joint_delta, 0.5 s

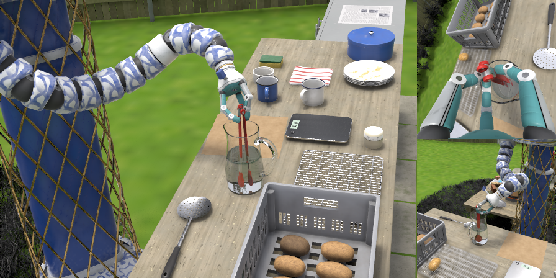R joints -48 17 -26 17 -89 -33 -154, 560 443 252, 79 -8 -60, -58 -39 -71, 8, tips 0 -6 145, 22 12 146, -5 3 145. Torso joints 628. Camera 1876 -310 1120, -77 37 -53, 47 88 -8

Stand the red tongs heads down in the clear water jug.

R500500500500500500500522t500480502i503502501m481511501
